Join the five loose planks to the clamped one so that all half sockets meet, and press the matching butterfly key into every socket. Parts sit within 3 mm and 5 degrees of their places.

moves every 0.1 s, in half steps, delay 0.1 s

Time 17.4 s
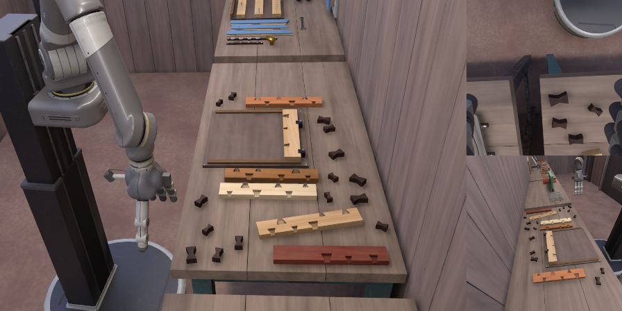C536 R436714487500600500517500599152t500408676i530590678m500590678r470590678e400565532

hold
R513502506
R533504512500502500500
R552506520500504500500
R564508526500506500500
R563510525500506500500
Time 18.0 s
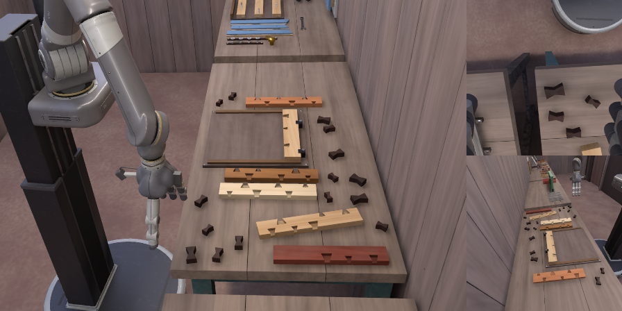C536 R446715490500600500520500598152t500408676i530590678m500590678r470590678e406566533

R550508519500504500500
R529504510
hold
hold
R500498500
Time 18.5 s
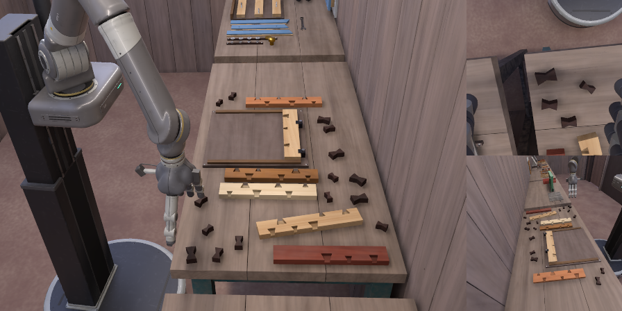C536 R453716493500600500521500598152t500408676i530590678m500590678r470590678e410568534

hold
hold
B501500501
B506500509
B515500522
B525501537
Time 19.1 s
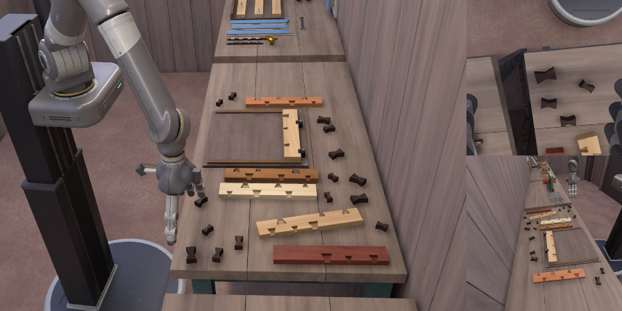C536 R456716494500600500520500598152t500408676i530590678m500590678r470590678e414568535

R508502503 B534502550
B541502559
B545503565
B548503570
R501500503 B549503570
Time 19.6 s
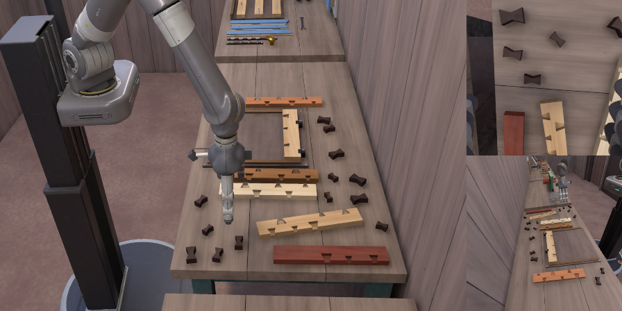C536 R496716518500600500498500600152t500408676i530590678m500590678r470590678e447568549

B547503568
B543503563
B537502553
B529501541
B520501529
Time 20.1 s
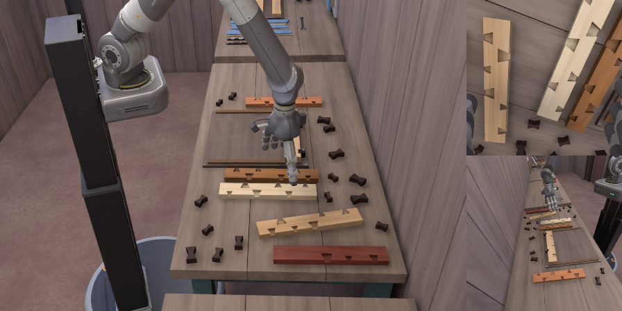C536 R531716552500600500475500597152t500408676i530590678m500590678r470590678e475568569

R496498495 B510501516
R496498495
hold
hold
hold
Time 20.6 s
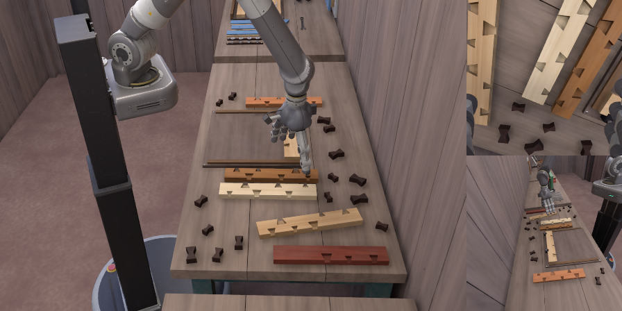C536 R536716557500600500471500596152t500408676i530590678m500590678r470590678e478568572

hold
R498500499500502500500
hold
hold
R501500506t500501500i500499500m500499500r500499500 B500500500
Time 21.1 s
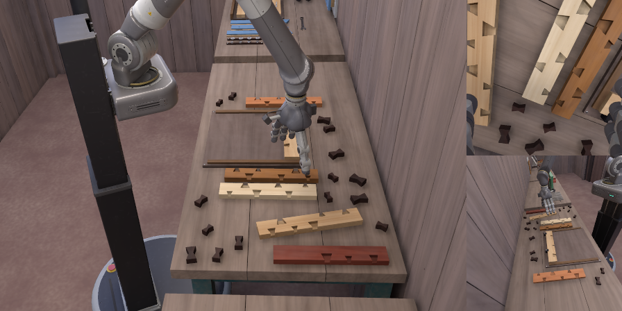C536 R536716558500600500472500596152t500408676i530590678m500590678r470590678e478568572

R500506529500502500500t500509500i500491500m500491500r500491500
R502512559500504500500t500512500i500488500m500488500r500488500
R502518588500506500500t500511499i500489499m500489499r500489499
R502520609500508500500t500508499i500490499m500490499r500490499
R504522618500508500500t500507500i500489500m500489500r500489500
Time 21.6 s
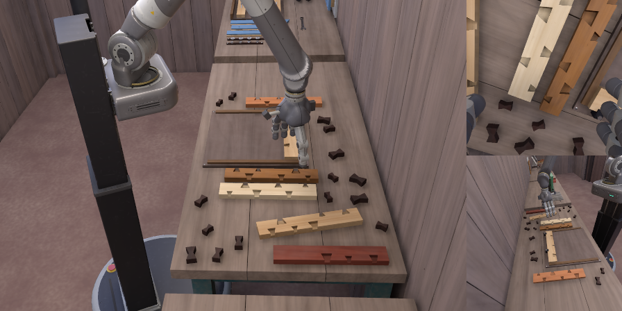C536 R537719572500600500475500597134t500420676i530577678m500577678r470577678e481569581

R503524622500508500500t500507500i500488500m500488500r500488500
R502524624500508500500t500507500i500488500m500488500r500488500
R503524622500508500500t500507500i500488500m500488500r500488500
R504524620500508500500t500508499i500488500m500488500r500488500
R503524622502508501500t500508499i500488500m500488500r500488500
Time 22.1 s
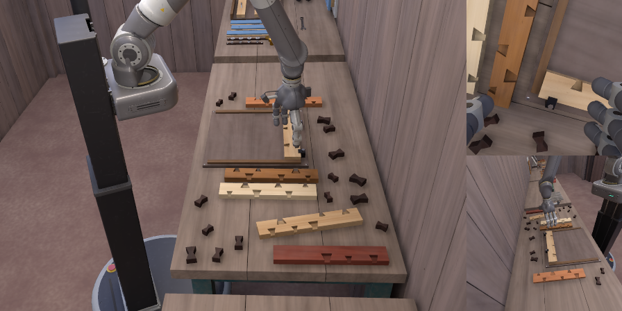C536 R538726606500600499483501599107t500429676i530560678m500560678r470560678e487573602

R503522622503508499500t500509499i500488500m500488500r500488500e509524580
R503524622501508498500t500510500i500495500m500495500r500495500e505526583
R503524622501508498500t500511500i500495500m500495500r500495500e503530579
R503524622500508500500t500512500i500496500m500496500r500496500e501534578
R504524620500508500500t500511500e500536577
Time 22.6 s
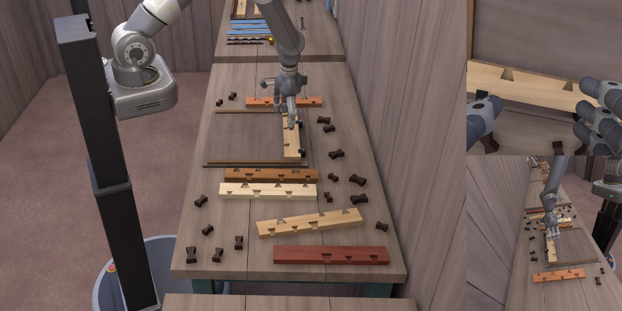C536 R539733640500600500492500600082t500442676i530548678m500548678r470548678e489581624

R503524622501508498500t500501500i500499500m500499500r500499500
R503524622501508498500t500505500i500496500m500496500r500496500
R503522622501508498500i500499500m500499500r500499500
R504522620501508498500t500505500i500498500m500498500r500498500
R503524619503508499500t500511499i500495499m500495499r500495499
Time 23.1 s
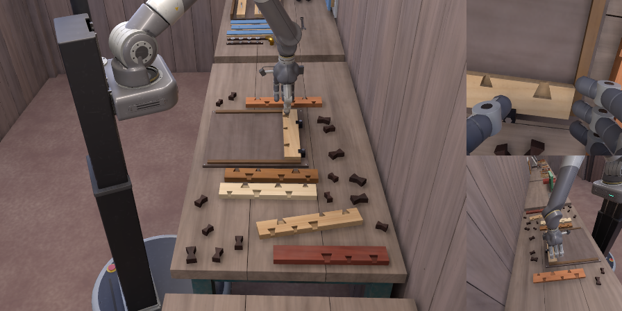C536 R541739674500600499500501600070t500450676i530544678m500544678r470544678e488594645

R503526615502508501500t500502500i500501500m500501500r500501500
R503526605500508500500
R503526579
R502524552501502498500
R503514521
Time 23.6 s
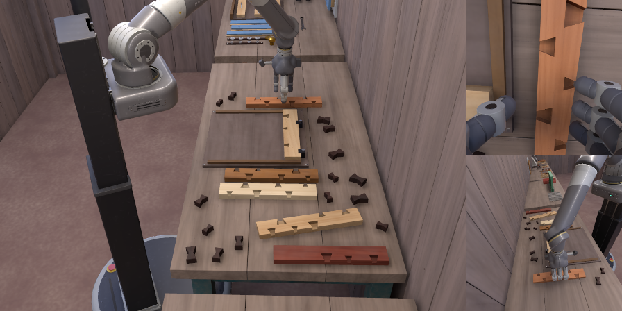C536 R541747701499600499506501600067t500454676i530544678m500544678r470544678e486610658

R501504506503500499500
R501498498
hold
hold
hold
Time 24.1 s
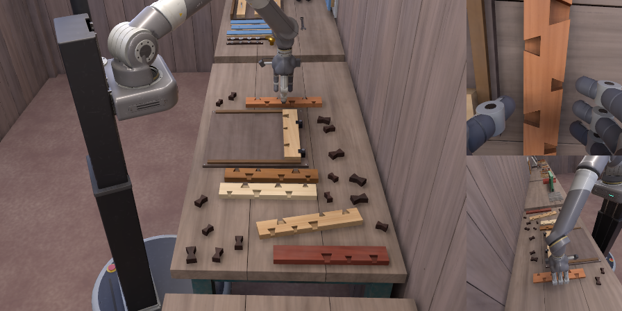C536 R542748703500600500507500600068t500453676i530544678m500544678r470544678e486610658

R501516498
R502532497
R501538498
R500530500
R498516499
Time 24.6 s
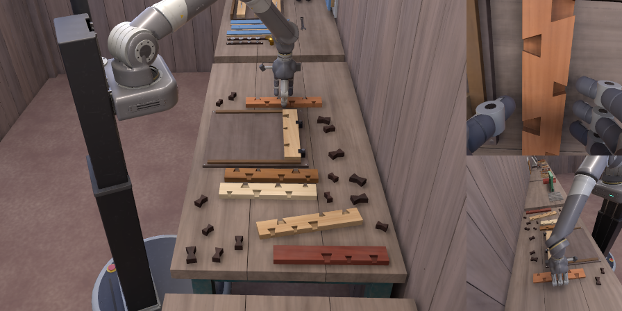C536 R542754702499600500506500600068t500453676i530544678m500544678r470544678e488616659

hold
hold
Rt500504500i500496500m500496500r500496500
Rt500512500i500488500m500488500r500488500
Ri500488500m500488500r500488500
R501500498t500512500i500488500m500488500r500488500
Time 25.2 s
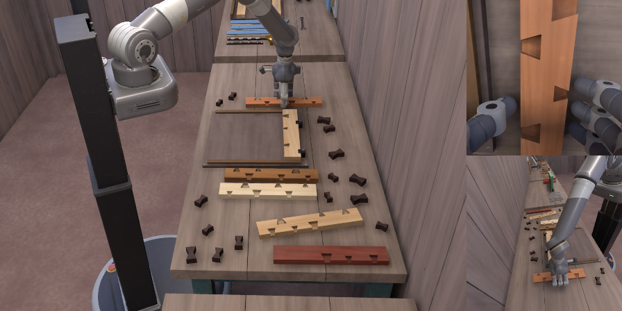C536 R542755702500600500506500600056t500459676i530538678m500538678r470538678e488616659

Rt500502500i500499500m500499500r500499500
Rt500509498i500497499m500497499r500497499
Rt500517495i500494498m500494498r500494498
Rt500521493i500491497m500491497r500491497
R500496500t500519494
R498474496500504500500t500521494i500488497m500488497r500488497
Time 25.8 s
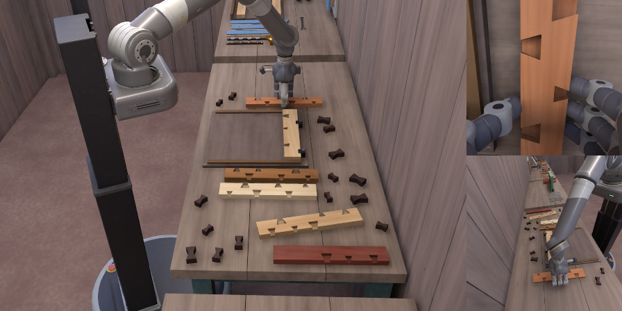C536 R542755702500600500506500600048t500463675i530535678m500535678r470535678e488616658

R495450489500508500500t500520495
R489434466500524500500
R479432441500544500500e472418484
R475450421499558502500e473426480
R472476412501564503500e481442478
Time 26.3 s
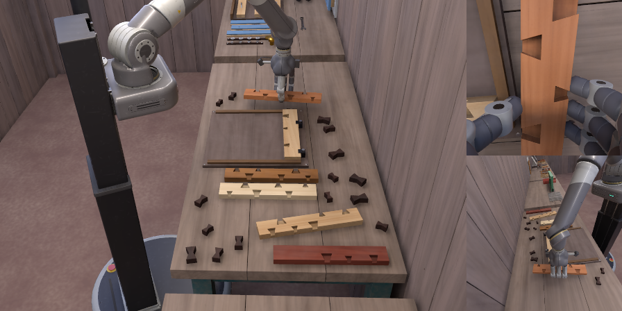C536 R539741693500600501531499595048t500463675i530535678m500535678r470535678e482598654

R472494405501568503500
R471498406501568503500
R469498405501568503500
R468498407501568503500
R471500406501566503500
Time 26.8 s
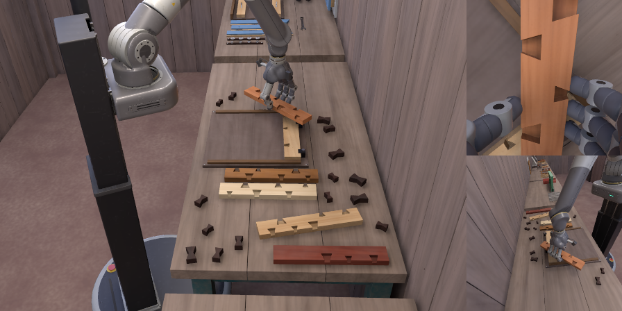C536 R530740667499600503583499556048t500463675i530535678m500535678r470535678e480586647

R471502409501566503500
R472508412499562502500
R474514420500556500500
R481526442500542500500
R490530465499524502500
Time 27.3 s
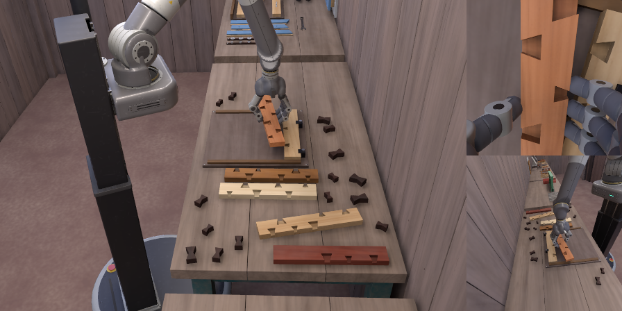C536 R522742644500600504600500501048t500463675i530535678m500535678r470535678e484583638

R496520485499510502500
R498506499
hold
hold
R500506500501500498500
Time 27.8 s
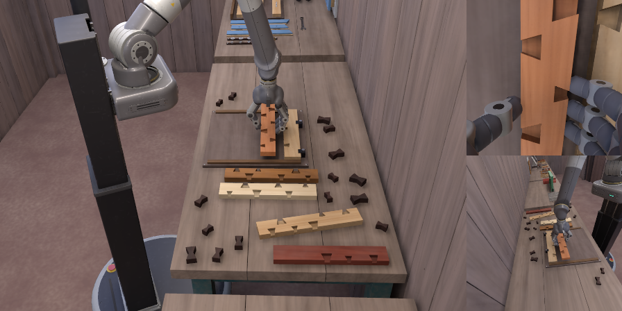C536 R521746641500600503600500494048t500463675i530535678m500535678r470535678e486585637

R500514500
R499516497
R500516500
R501510496
R499502490
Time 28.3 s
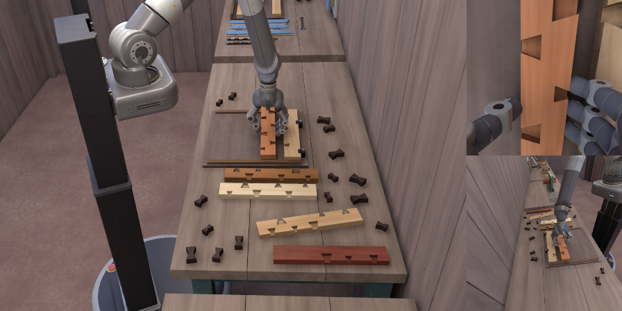C536 R522750641501600504600500494048t500463675i530535678m500535678r470535678e489587636

R498502492498500499500
R498508499496500499500
R499510502494500501500
R499508502
R502504501498500499500
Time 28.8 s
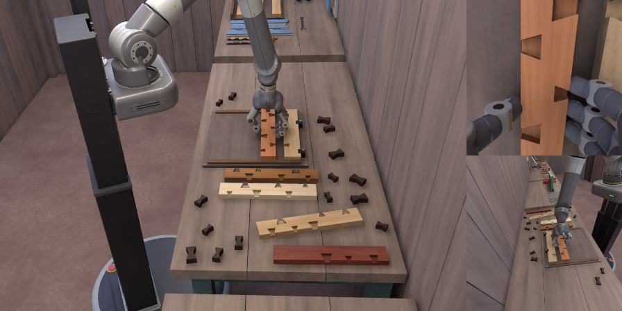C536 R521752640500600501600500494048t500463675i530535678m500535678r470535678e488590639

R502500501
hold
hold
R500500500t500515496i500491498m500491498r500491498
Rt500505499i500497500m500497500r500497500
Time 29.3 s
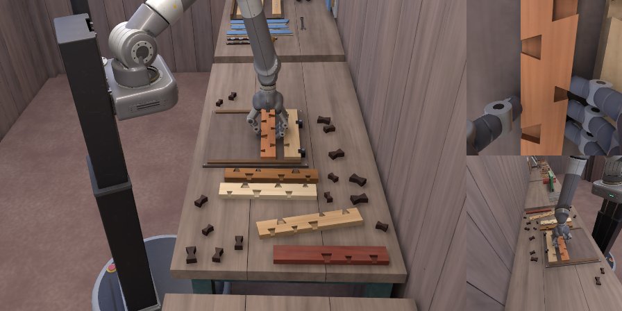C536 R522752640501600501600499494048t500463675i530535678m500535678r470535678e488590640

Rt500499500i500501500m500501500r500501500
Rt500498500i500502500m500502500r500502500
Rt500497500i500503500m500503500r500503500
Rt500496500i500504500m500504500r500504500
Rt500494500i500505500m500505500r500505500
hold
Rt500497500m500503500r500503500
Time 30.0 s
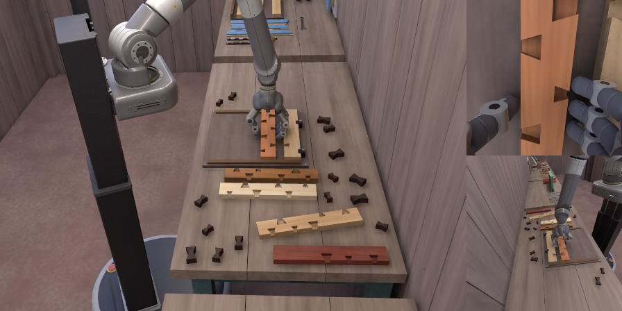C536 R521752640501600501600499494061t500457675i530541678m500541678r470540678e488590640

Rr500503500
Rm500502500
R498496499499500490500i500501500m500502500r500503500
R497490501497502479500
R493486500498502474500
R494488498498500474500r500500501
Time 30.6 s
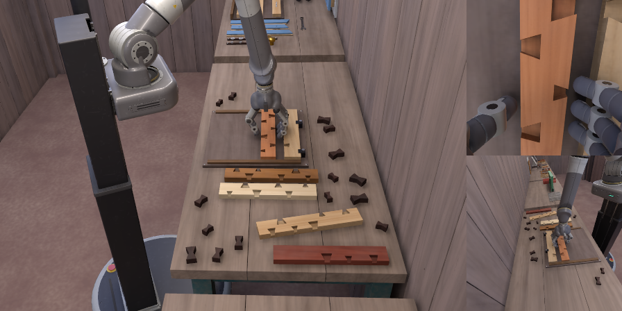C536 R521751640511599499599489493064t500456675i530542678m500543678r470543678e487586638

R508492498r500499500
R520498499501500496500
R527500499
R530500498
R528500497
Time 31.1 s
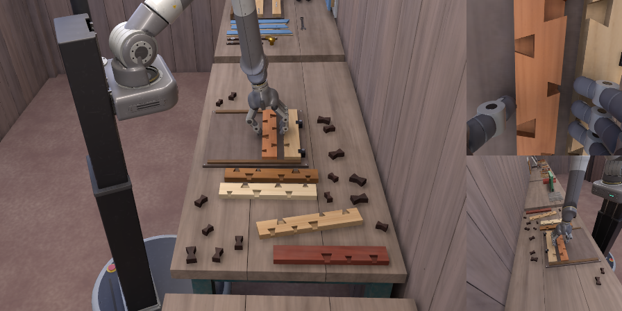C536 R526749640521598499598479493065t500454676i530542678m500543678r470542678e487586636

R526500498
R519500501
R513500499
R507500500t500502501
R503500499
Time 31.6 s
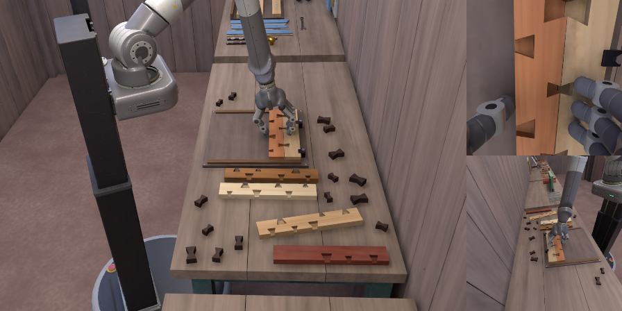C536 R531749640520598499598480493065t500454676i530542678m500543678r470542678e488587637

hold
Rt500503500
R501498498t500502500i500501500m500501500r500501500
R495486489500506500500
R490474475499514502500
R485478442499532504500t500502499i500501500
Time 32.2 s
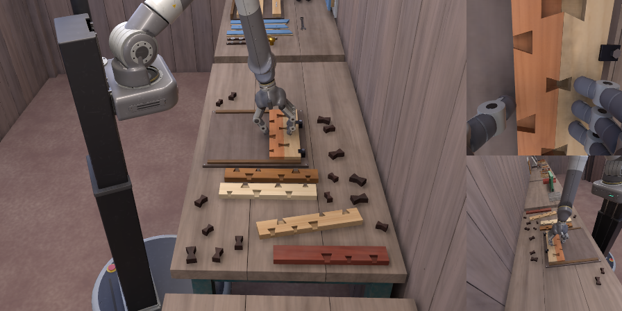C536 R530746637520598498597480488065t500455676i530543678m500543678r470543678e486584637

R484490412503550507500t500500499
R487496393504560508500
R485500385503564509500
R484500386504566508500t500499500e519502464
R484500386504566508500e520504458
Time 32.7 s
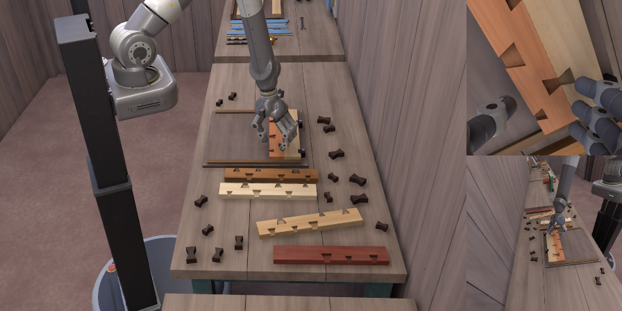C536 R525745609510599493577488437065t500455676i530543678m500543678r470543678e490582626

R485500385506564506500e524506449
R485500382506564506500e525508444
R484500384507564504500e524510442
R484502386507562504500e523512441
R485502392506558502500e521514439
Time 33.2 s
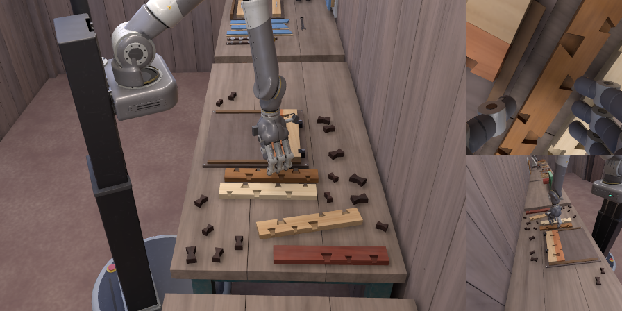C536 R520745577501600496526496404065t500455676i530543678m500543678r470543678e496585609

R486504402506554502500e520516444
R489508426504542501500e518518452
R494512451503528499500e513516466
R497508476
R498502492500504500500
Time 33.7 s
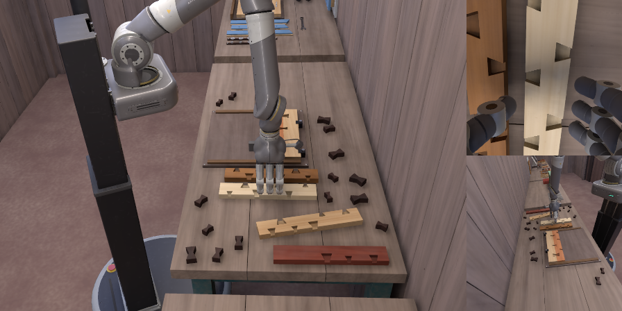C536 R517747559500600500492500400065t500455676i530543678m500544678r470543678e500589598

hold
hold
R501516503
R501532503
R499534502
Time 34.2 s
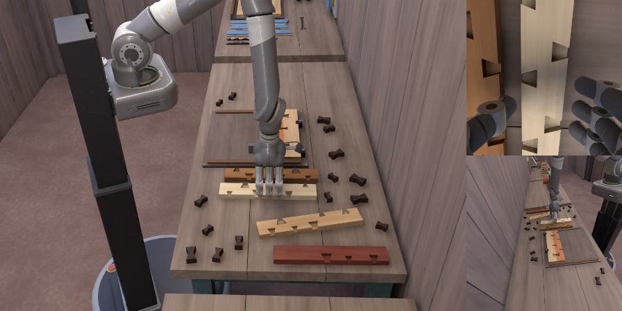C536 R517751559500600500492500400065t500455676i530543678m500544678r470543678e502591597

R498528499
R500516500
R500504500
hold
hold
Rt500504500i500496500m500496500r500496500
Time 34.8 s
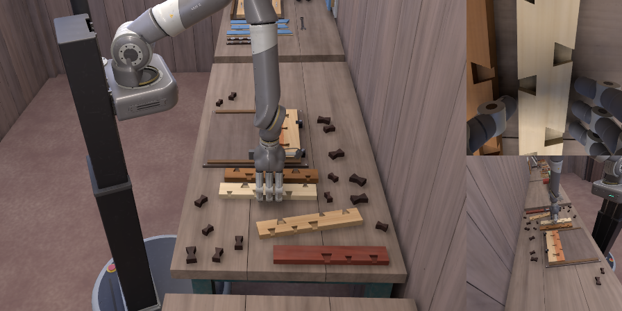C536 R517755559500600500492500400065t500455676i530543678m500544678r470543678e503594594

Rt500512500i500488500m500488500r500488500
hold
Rt500501500i500500499m500501500r500500499
Rt500507498i500500499m500500499r500500499
Rt500515496i500496498m500496498r500495498
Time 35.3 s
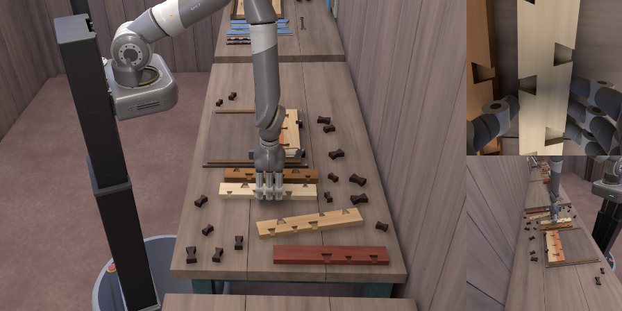C536 R517754559500600500492500400056t500459676i530538678m500539678r470538678e503594594

R500496500500498500500t500520494i500491498m500491498r500491498
R499472504500496500500t500518495r500490498
R497446515500492500500t500519495i500488498m500488498r500487498
R492432545500476500500
R489436582500458500500
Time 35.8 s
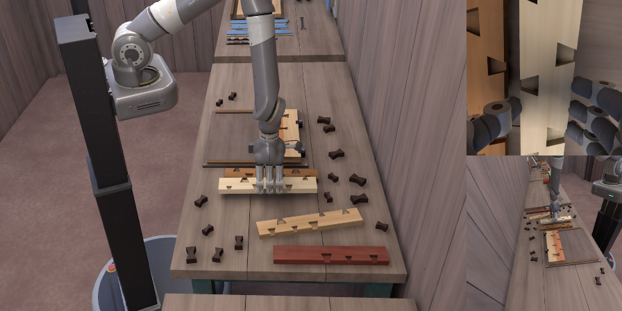C536 R517745564500600500501500400052t500462675i530538677m500538678r470538678e498585600

R486458608498444499500
R484484622500434500500
R484498626501430498500
R484500626501432498500
R484498626503432499500
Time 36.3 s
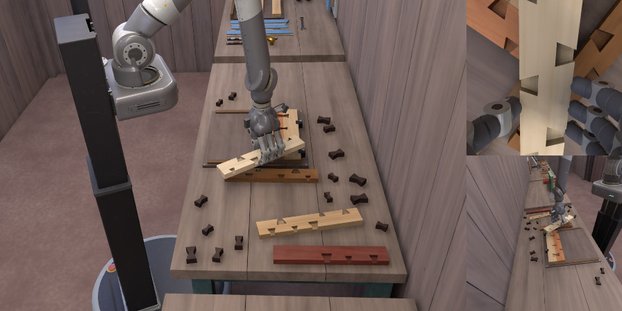C536 R513739596502600500558499419052t500462675i530537677m500537678r470537678e488576612

R483498628502432501500
R484500626502432501500
R485500624503434499500
R485504620503436499500
R488512609503442499500
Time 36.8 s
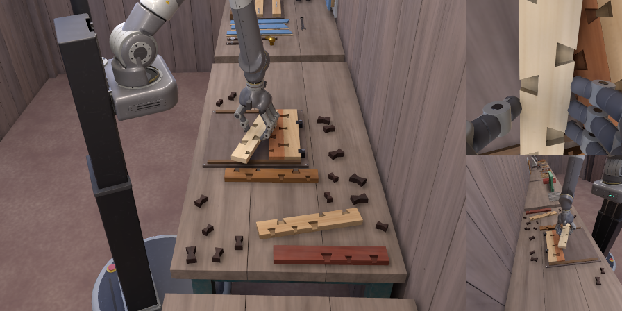C536 R509740631501600503596500471052t500462675i530537677m500537678r470537678e481576631

R490524580502458501500
R495530547502474501500
R498520518
hold
hold
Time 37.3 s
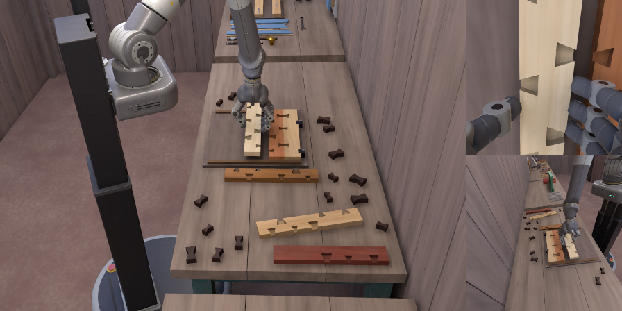C536 R508745643500600503600501493052t500462675i530537677m500537678r470537678e482581637

R500498500501500498500
hold
R500502500
R498510499498500499500
R498516499
